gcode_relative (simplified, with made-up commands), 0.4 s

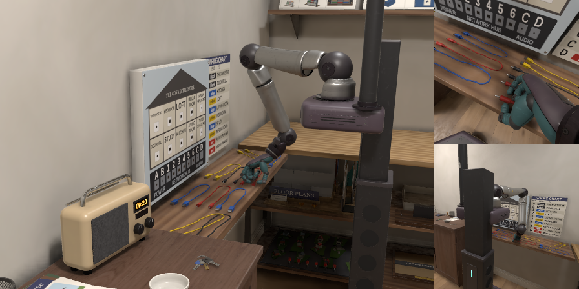R 357 -75 1, -4 39 -92, 100 8 0, 12, tips 17 28 106, 17 67 108, 6 43 74, -10 40 66, -21 39 60. Base. Camera -117 1757 624, 32 -92 -24, -94 -33 1

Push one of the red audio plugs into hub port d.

G91 G1 X-0.5 Y-0.1 Z-3.0 A0.0 B0.0 C0.0 S12.4
